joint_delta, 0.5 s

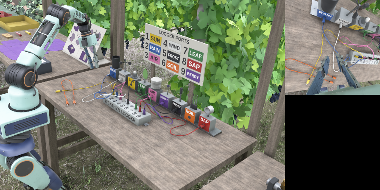R joints -21 46 19 68 -31 77 18, 572 240 159, 7 -30 -95, 45 -84 30, 28. Torso joints 368. Base. Camera -453 -1362 922, 60 66 -45, 76 -65 5

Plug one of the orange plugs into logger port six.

R482497529627505616353500 B500500500
